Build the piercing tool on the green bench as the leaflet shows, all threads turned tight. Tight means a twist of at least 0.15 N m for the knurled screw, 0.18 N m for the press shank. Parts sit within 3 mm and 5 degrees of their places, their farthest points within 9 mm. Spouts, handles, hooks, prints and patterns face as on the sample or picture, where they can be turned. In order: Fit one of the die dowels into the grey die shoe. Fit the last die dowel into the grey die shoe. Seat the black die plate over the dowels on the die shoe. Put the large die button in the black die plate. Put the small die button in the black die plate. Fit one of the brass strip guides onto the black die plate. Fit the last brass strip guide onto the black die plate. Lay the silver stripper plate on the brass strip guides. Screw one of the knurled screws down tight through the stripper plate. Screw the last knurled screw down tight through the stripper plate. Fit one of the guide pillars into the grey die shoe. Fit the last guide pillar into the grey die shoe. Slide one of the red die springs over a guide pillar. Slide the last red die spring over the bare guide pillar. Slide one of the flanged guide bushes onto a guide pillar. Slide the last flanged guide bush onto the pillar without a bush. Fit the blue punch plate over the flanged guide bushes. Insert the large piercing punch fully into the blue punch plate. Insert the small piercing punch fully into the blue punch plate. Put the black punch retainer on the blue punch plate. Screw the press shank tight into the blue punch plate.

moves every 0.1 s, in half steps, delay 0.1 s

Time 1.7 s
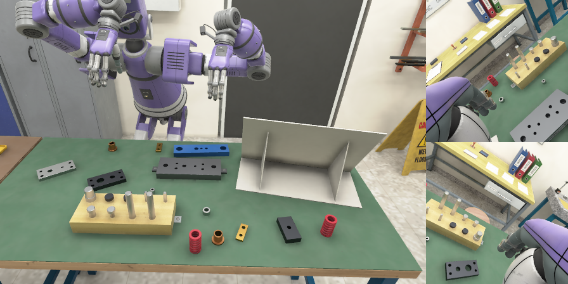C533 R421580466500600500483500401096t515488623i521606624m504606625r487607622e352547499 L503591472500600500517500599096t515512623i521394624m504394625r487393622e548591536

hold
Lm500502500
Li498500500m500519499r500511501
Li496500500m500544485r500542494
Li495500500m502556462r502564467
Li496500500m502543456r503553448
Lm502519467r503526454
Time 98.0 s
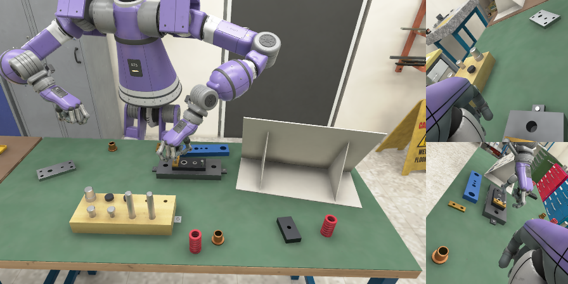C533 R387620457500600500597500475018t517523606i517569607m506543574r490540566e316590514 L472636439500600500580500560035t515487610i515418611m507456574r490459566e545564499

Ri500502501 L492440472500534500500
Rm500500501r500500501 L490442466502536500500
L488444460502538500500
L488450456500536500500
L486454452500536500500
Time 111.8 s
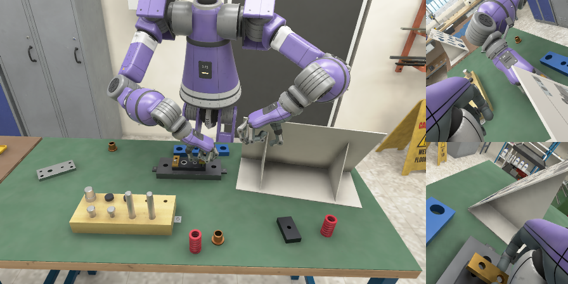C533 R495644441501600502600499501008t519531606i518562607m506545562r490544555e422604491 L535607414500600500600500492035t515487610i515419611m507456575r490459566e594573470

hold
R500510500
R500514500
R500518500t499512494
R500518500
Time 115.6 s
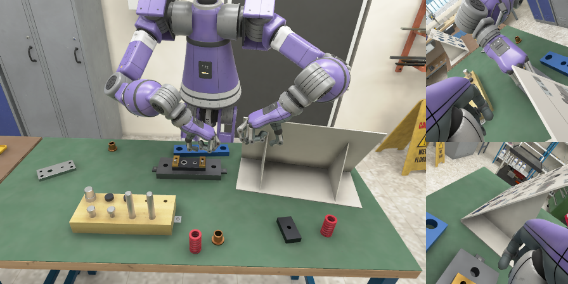C533 R495633441501600502600499501014t517526606i517567608m506543573r490541564e420601488 L535607414500600500600500492035t515487610i515419611m507456575r490459566e594573470

Rm500500501
hold
Rt501499503i500503504m500500503
Rt501491512i498513513m499500516
Rt502477517i500527517m498518538
Rt498467514i506530512m499551547
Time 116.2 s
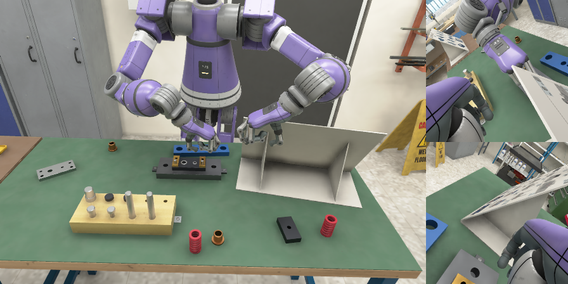C533 R495633441501600502600499501042t518512621i516588624m505549602r490540566e420601488 L535607414500600500600500492035t515487610i515419611m507456575r490459566e594573470

Rt497471506i505522504m501556535
Ri506511499m501542514
Rt499493498i503505499m502523501
hold
hold
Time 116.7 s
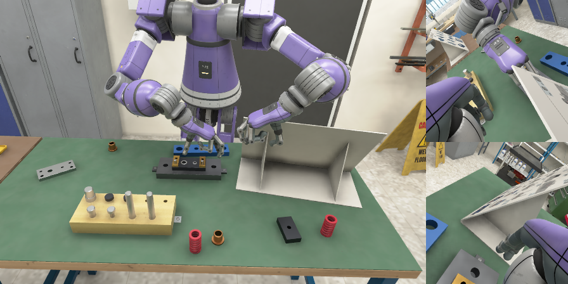C533 R495633441501600502600499501096t515488623i523604625m506605626r490540566e420601488 L535607414500600500600500492035t515487610i515419611m507456575r490459566e594573470

hold
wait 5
R478500500500504500500t500505501i500499500m500499499
R453500500500510500500t500510502i500493501m500493500
R430500500500516500500t500510501i500488501m500488500
R416500498501518502500t500507500i500493500m500489500
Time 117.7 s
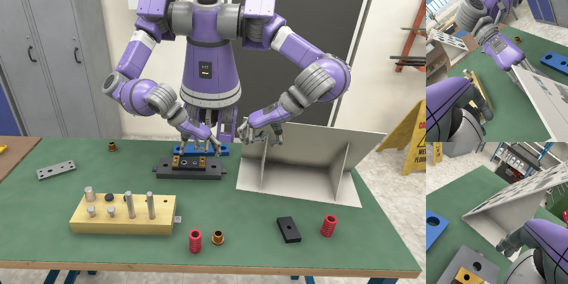C533 R486633441501600502600499494089t515496624i523599625m507600625r490540566e414601492 L535607414500600500600500492035t515487610i515419611m507456575r490459566e594573470

R407500498501520502500t500505500i500495500m500495500
R400500497500522500500
R398500498500524500500m500499500
R394500498501524502500m500498500
R394502498501522502500
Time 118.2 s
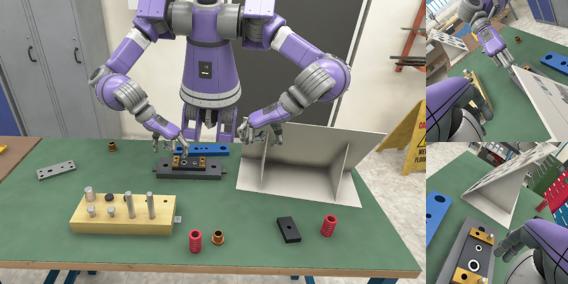C533 R462633440501600502597499476079t516501624i523594625m507595625r490540566e398598504 L535607414500600500600500492035t515487610i515419611m507456575r490459566e594573470

R395502498498522501500
R396502499500524500500
R395502498500524500500
R398504498501522502500
R396504499499522503500
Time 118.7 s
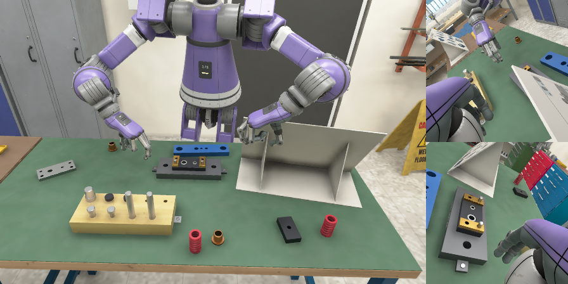C533 R432634440501600501589500454078t516501624i523594625m507593625r490540566e386592517 L535607414500600500600500492035t515487610i515419611m507456575r490459566e594573470

R395504498499524503500
R395506498500524500500
R398508498500522500500
R398508498499522503500
R396510499499524503500
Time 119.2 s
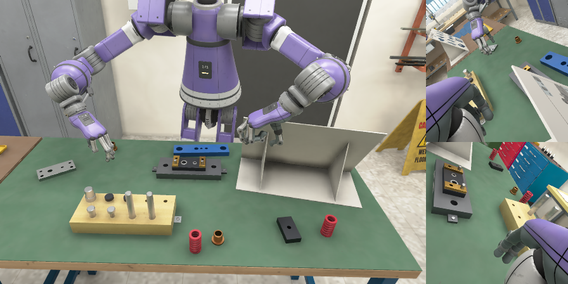C533 R407635439501600501578500438078t516501624i523594625m507593625r490540566e380587525 L535607414500600500600500492035t515487610i515419611m507456575r490459566e594573470

R396512499500524500500
R400514497500522500500
R400518497499522503500
R413522497499520503500
R432526499501516502500
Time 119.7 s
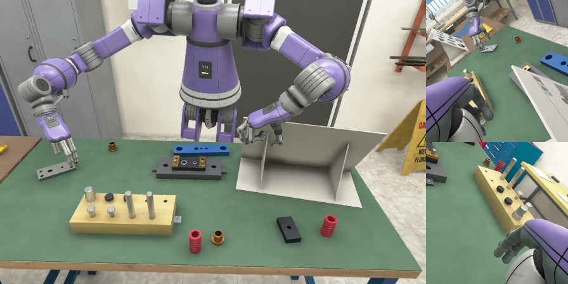C533 R379639439500600500563500423078t516501624i523594625m507593625r490540566e379585526 L535607414500600500600500492035t515487610i515419611m507456575r490459566e594573470

R457530500500512500500
R478530500498508501500
R491520500
hold
R500500500501500502500
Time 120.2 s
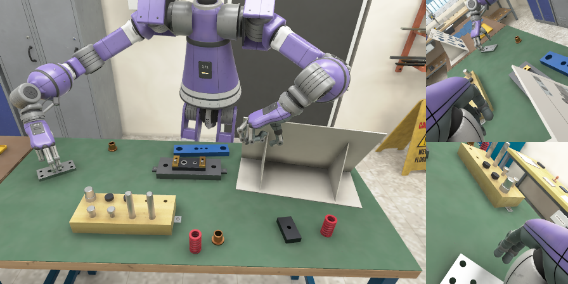C533 R371645439500600500557499418078t516501624i523594625m507593625r490540566e380587524 L535607414500600500600500492035t515487610i515419611m507456575r490459566e594573470

hold
hold
R502512499t499503500i500497500m500497500
R502524499t499505500i500495500m500495500
R500530500t500505500
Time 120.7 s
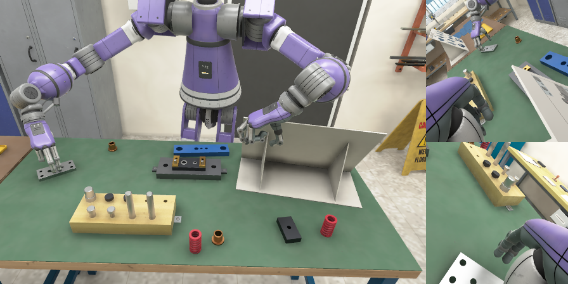C533 R371647439500600500557500418075t515502624i523592625m506592625r490540566e381588524 L535607414500600500600500492035t515487610i515419611m507456575r490459566e594573470

R500528500t500505500i501495500m500495500
R500522500t500505500i501495500m500495500
R500514500t500505500i500495500m500495500
R499506498t500504500i500495500m500495500
Rt500504500i500495500m500495500
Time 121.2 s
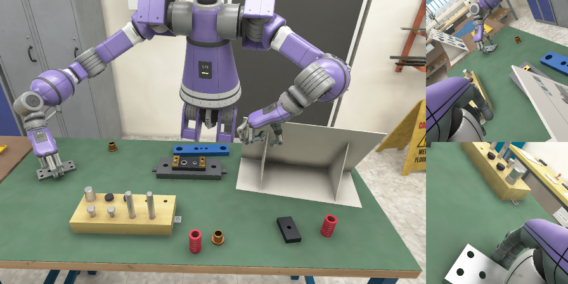C533 R371653439500600500557500418059t515510624i524584625m506583625r490540566e383590522 L535607414500600500600500491035t515487610i515419611m507456575r490459566e594573470

R500500500t500504500i500495500m500495500
Rt500504500i500495500m500495500
Rt500504500i500499500m500500499
Rt500502500i500499500m500498499
Rt501511499i499495500m500494499r500500498
Rt501518497i499490499m500489498r500500497
Rt501521497i499488499m500488498
Rt501521496i499487498m499487497r500500497
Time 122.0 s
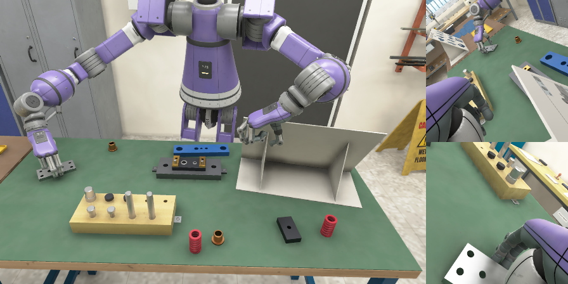C533 R371653439500600500557500418050t515515624i524580626m507580625r490540564e383590522 L535607414500600500600500492035t515487610i515419611m507456575r490459566e594573470

Rr500500497
hold
Rr500500497
R500496500
R505480502500502500500r500501497
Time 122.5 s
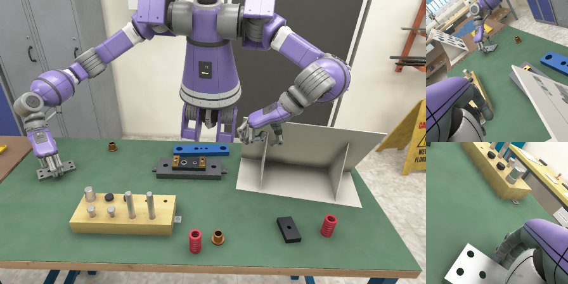C533 R371652439500600500557501418049t515515624i524579625m506579625r490540559e383590523 L535607414500600500600500492035t515487610i515419611m507456575r490459566e594573470

R514462502500506500500e482480523
R536450500500510500500e479476533
R562450502500510500500t502522496r500501498e482478539
R586456505499512498500e484482540
R599460505499516498500e486484534
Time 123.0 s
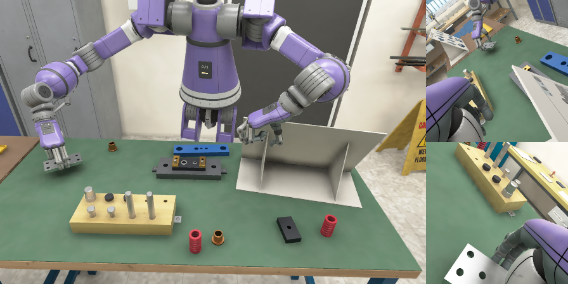C533 R383642439499600500550500413049t515515624i523579625m506579625r490542556e378585531 L535607414500600500600500492035t515487610i515419611m507456575r490459566e594573470

R607470506499516498500e493492522
R608470505499516498500e498500510
R610472504499516498500
R608480505500516500500
R608480505500516500500
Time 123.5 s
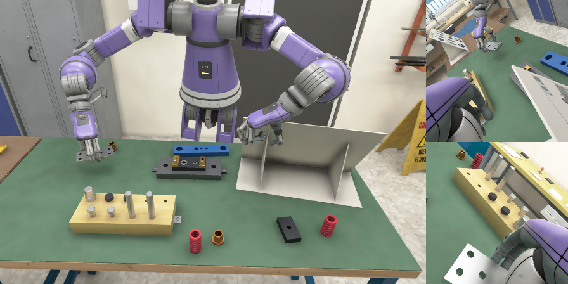C533 R412636441499600500537500407049t515515624i523579625m506579625r490542556e379587533 L535607414500600500600500491035t515487610i515419611m507456575r490459566e594573470

R608480505501516497500
R611482506501516497500
R611484506499516498500t500522496r500501500
R613486505499516498500
R608488505500516500500
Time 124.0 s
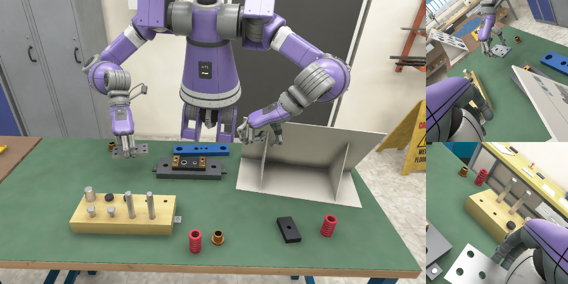C533 R441632442500600500522500402049t515515624i523579625m506579625r490543556e390601524 L535607414500600500600500491035t515487610i515419611m507456575r490459566e594573470

R609492507500516500500
R611492506500516500500
R611494506500516500500
R608496505500514500500
R595504505500512500500
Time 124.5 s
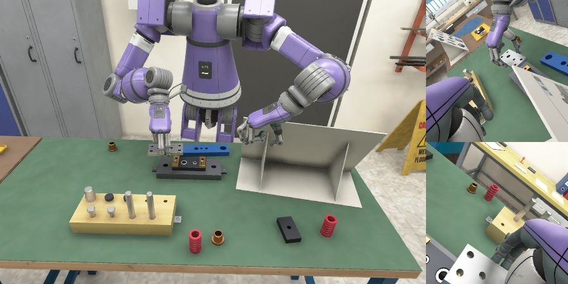C533 R471631444500600500507500400049t514515624i523579625m506579625r490543556e414613511 L535607414500600500600500491035t515487610i515419611m507456575r490459566e594573470

R577508505500512500500
R556514505500508500500
R535520502500506500500
R514514502
hold
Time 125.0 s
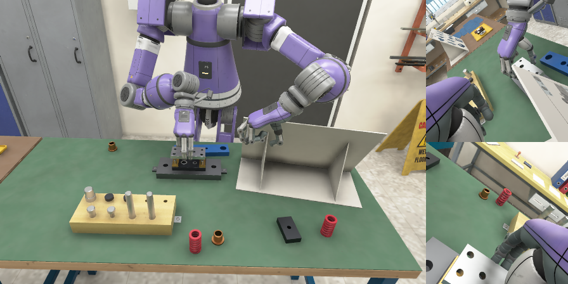C533 R484635445500600500500500400049t514515624i523579625m506579625r490543556e426617508 L535607414500600500600500491035t515487610i515419611m507456575r490459566e594573470

R500498500
hold
hold
R498502501
R497508499501500502500
R499510498
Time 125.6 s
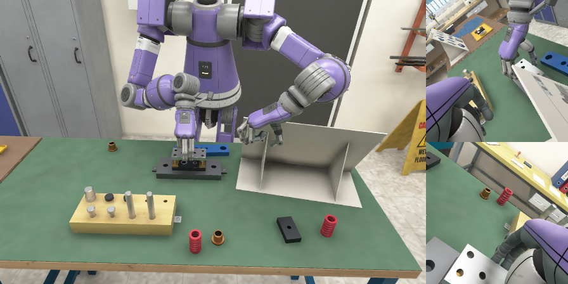C533 R483636444500600500500500400049t514515624i523579625m506579625r490543556e426617509 L535607414500600500600500492035t515487610i515419611m507456575r490459566e594573470

R500508500
R501508502
R500508500
R502512499
R503516501
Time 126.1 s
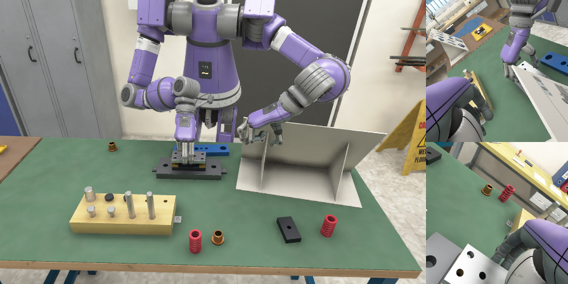C533 R484640444499600500500500400049t514514624i523579625m506579625r490543556e426618510 L535607414500600500600500492035t515487610i515419611m507456575r490459566e594573470

R503510501
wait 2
R502502499t501511499i500494500m500494499
R502498499t500499500i500499500m500499500
R502486499i500501500m500501500
R504474503t500499500i500502500m500502500e502494486
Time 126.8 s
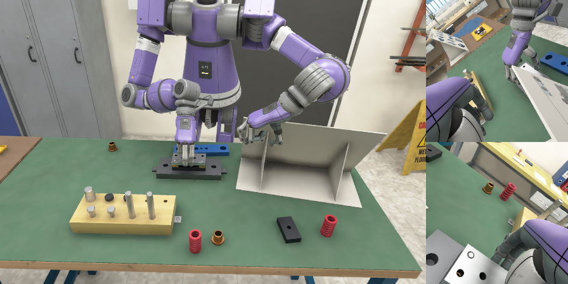C533 R484640444499600500500500400052t514512624i523580625m506580626r490543556e426618510 L535607414500600500600500492035t515487610i515419611m507456575r490459566e594573470

R513474511t500499500i500502500m500502500e505496488
R523488522t500497500i500503500m500503500r500499503
R527498527t501498500r500498506
R527502527499500498500r500497507
R517506516r500498506
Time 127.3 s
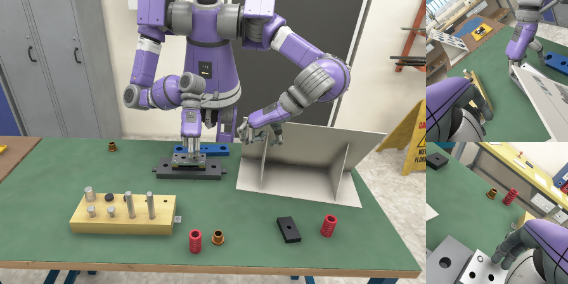C533 R490637450500600500500500400057t515511624i523582625m506583625r490540562e429619510 L535607414500600500600500492035t515487610i515419611m507456575r490459566e594573470

R507510505r500499504
R499514503
R498516505
R499518507r500500501
R499524507503500501500m501499500
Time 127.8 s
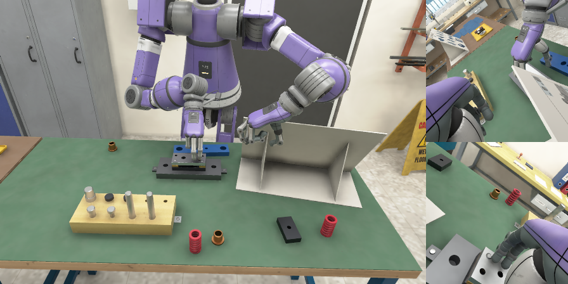C533 R490639450501600498500498400058t515511624i523583625m506584625r490540566e429619512 L535607414500600500600500492035t515487610i515419611m507456575r490459566e594573470

R500528509
R499534512
Rm501498501
Ri501498501m501497502
R499532507
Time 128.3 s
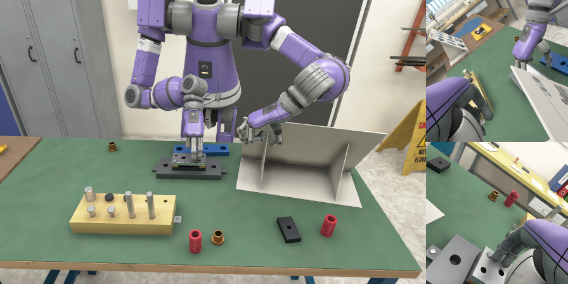C533 R490639451501600495500495400059t515511624i524585625m506585624r490540566e428620513 L535607414500600500600500492035t515487610i515419611m507456575r490459566e594573470

Ri501497501m501496502
R499530507t500498500i500499501m501498502
R499516503
R499504498
R501496497m500498502
R502490499
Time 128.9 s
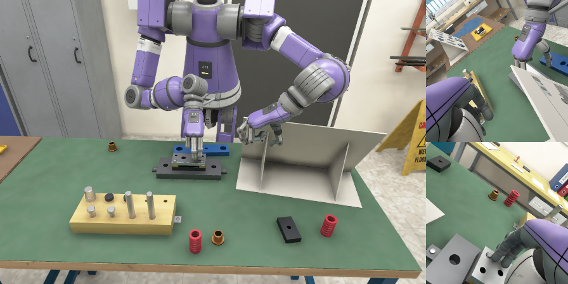C533 R490639451500600497500497400059t515509624i524583626m507584625r490540566e430620512 L535607414500600500600500491035t515487610i515419611m507456575r490459566e594573470

R500492500i500501500m500500501
Ri500501499m500501499
hold
R500500500
R498498496t500503500i500497500m500496499
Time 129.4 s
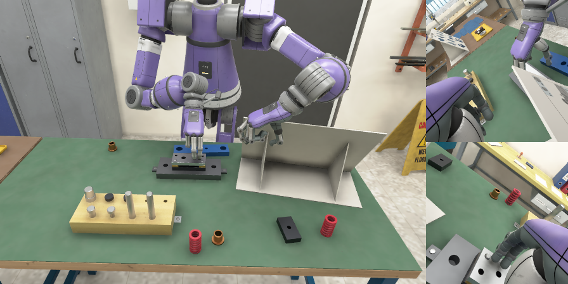C533 R490638451500600500500500400060t515509624i524584625m507584626r490540566e430619511 L535607414500600500600500492035t515487610i515419611m507456575r490459566e594573470

R486494482500498500500t500508500i500492500m500490500
R471488465500496500500t500512500i500488500m500488500e474484480
R454486449500492500500t500501500i500499500m499500500
R445486436500490500500t501507499i500497500m499498499r500500499
R436486427500490500500t500501500i500498500m500498500r500501500
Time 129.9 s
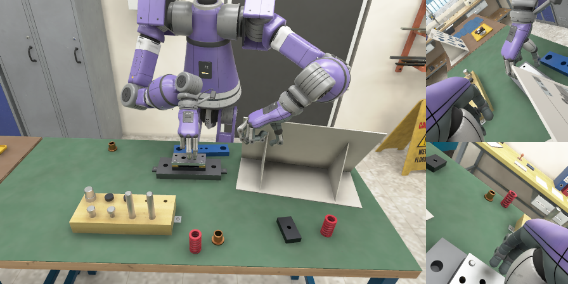C533 R483635442500600500504500400045t515516624i524576625m506576625r490540566e423615506 L535607414500600500600500492035t515487610i515419611m507456575r490459566e594573470

R430484421500490500500t500504500i500495500
R429486419500490500500t499500500i500499500m501500500r500500501
R430488421500490500500t500510499i499496500m500496499r500500499
R429490419500488500500t500502500i500499500m500499500r500499500
R432492420499488498500t501504500i500497500m500497500
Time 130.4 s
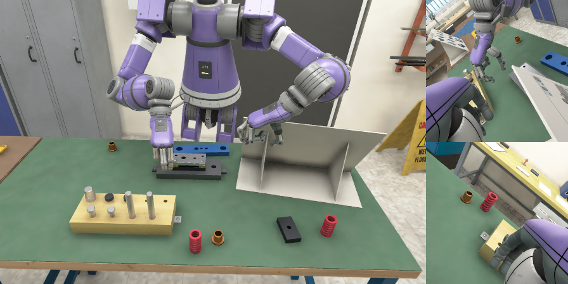C533 R465631421500600500514500401033t515523624i523572625m507572625r490540566e414606498 L535607414500600500600500492035t515487610i515419611m507456575r490459566e594573470

R430494421499490498500t500497500i500501500m500501500r500500501
R430498421500490500500t500498500
R439504430498490501500i500501500m500501500
R450510442498492501500
R467520463
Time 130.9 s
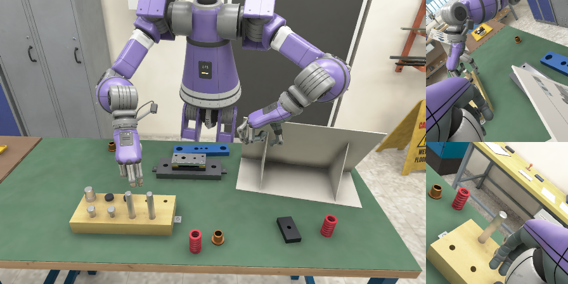C533 R447631401500600500524500403035t515522624i523572625m507572625r490540566e411598490 L535607414500600500600500492035t515487610i515419611m507456575r490459566e594573470

R483526480500496500500
R494518492
hold
hold
hold
R500514500
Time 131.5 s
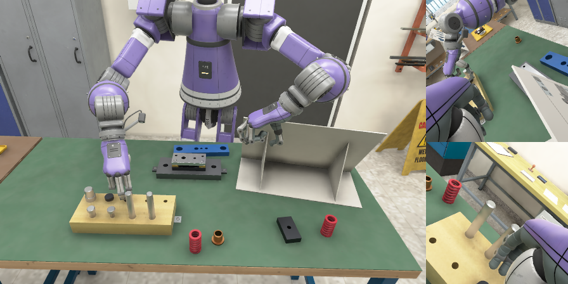C533 R444634397500600500526500404035t515522624i524572625m507572625r490540566e412597489 L535607414500600500600500492035t515487610i515419611m507456575r490459566e594573470

R500526500
R500532500
R502528499
R502522499
R501514502
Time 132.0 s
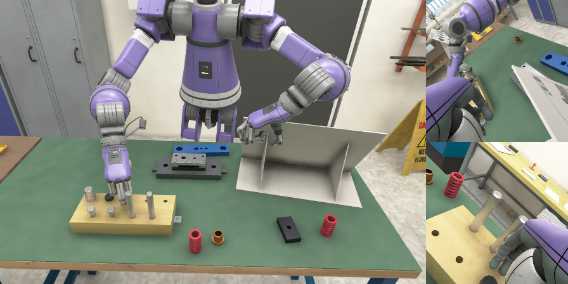C533 R444641397500600501526501404035t515522624i524572625m507572625r490540566e414599490 L535607414500600500600500492035t515487610i515419611m507456575r490459566e594573470

R500508500
R500504500
hold
hold
Rt500504500i500495500m500495500
hold
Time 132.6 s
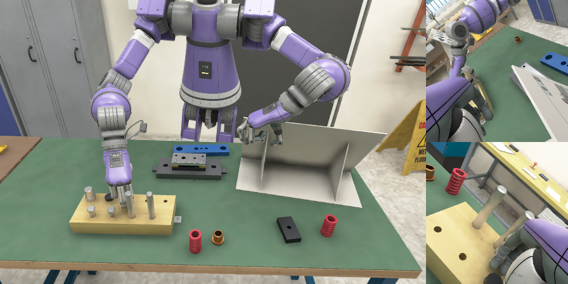C533 R444642397500600500526500404035t515522624i524572625m507572625r490540566e414599490 L535607414500600500600500492035t515487610i515419611m507456575r490459566e594573470

Rt500504500i500495500m500495500
Rt500504500i500495500m500495500
Ri500495500m500495500
Rt500503500i500495500m500495500
Rt500503500i500495500m500495500
